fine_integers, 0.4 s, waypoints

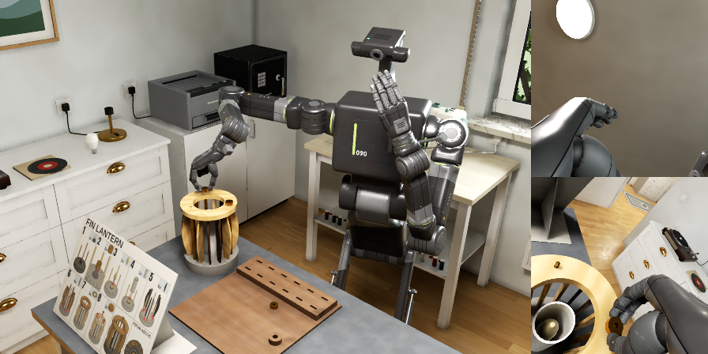R 307 -497 1081, 0 0 -100, 40 -92 0, 16, tips 13 31 124, 24 62 125, 6 61 125, -10 43 56, -22 42 51. L 219 38 1454, -58 -62 53, -64 -4 -76, 96, tips 15 12 123, 21 -106 124, 4 -106 125, -13 -107 122, -28 -104 102. Base. Camera 1669 295 1885, -83 -35 -44, -39 92 0
30716,-49722,108082,-30733,-6402,-36,1607,1298,3070,12421,2372,6231,12520,638,6123,12521,-986,4328,5579,-2154,4157,5093,21892,3773,145354,-1763,-11658,17362,9600,1506,1197,12309,2109,-10566,12423,398,-10620,12530,-1253,-10690,12154,-2813,-10438,10222,0,0,0

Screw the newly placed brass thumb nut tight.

31010,-49617,108188,-31082,-4898,-27,1985,1333,2819,12436,2366,6525,12540,638,6356,12549,-1019,4271,5598,-2110,4104,5122,21943,3811,145348,-1754,-11649,17360,9600,1502,1195,12310,2112,-10563,12425,397,-10616,12531,-1257,-10692,12153,-2817,-10435,10224,1,9,1
